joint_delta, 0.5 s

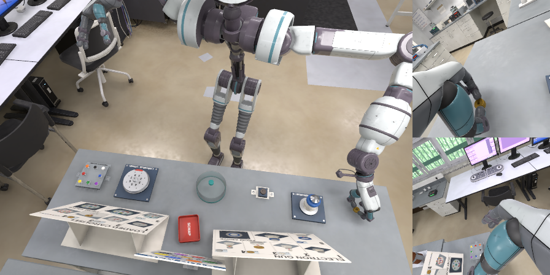R joints 33 124 20 135 -86 82 -17, 507 -363 593, 73 23 -64, 1 -94 -33, 119, tips 21 -14 152, 30 130 154, 6 130 155. L joints 55 103 -77 109 31 -40 98, 442 757 23, 3 4 -100, -66 -75 -5, 6, tips 24 -40 133, 26 -77 134, 9 -54 80. Torso joints 513. Camera 1058 344 1104, -53 -26 -81, -42 91 -2

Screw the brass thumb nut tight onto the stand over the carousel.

R501499499500500500499500t500500500m500500500 L500505505505509499492494t501491496i502510496m500498499
